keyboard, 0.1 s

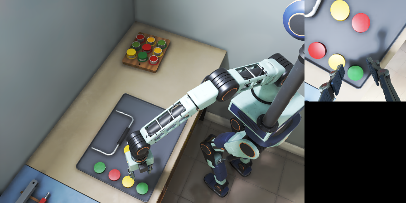R -48 1209 471, 0 100 1, 93 0 37, 58. Base. Camera 2072, 0 82 57, 100 0 0

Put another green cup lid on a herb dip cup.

> f4 s11
